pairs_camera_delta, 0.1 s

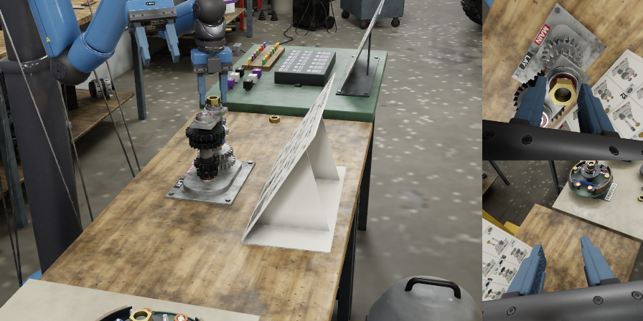R -159 -208 1232, 26 91 -33, -94 16 -29, 48. L -70 -157 1552, 2 90 43, 98 -9 16, 42. Base. Camera 734, -2 -90 -43

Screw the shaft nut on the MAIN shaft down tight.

R: position x=+0 y=+0 z=+0 | L: position x=+0 y=+0 z=+0 rotation rx=-0.6 ry=-26.2 rz=-12.3 | base forward=+0 left=+0 turn_left=+0.0
